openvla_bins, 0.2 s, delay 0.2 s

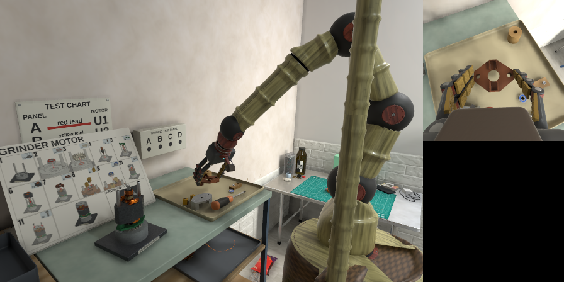R -11 143 1043, -29 67 68, 87 -11 48, 89. Camera 440, 0 -97 -22

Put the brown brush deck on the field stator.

108 116 94 127 117 125 154
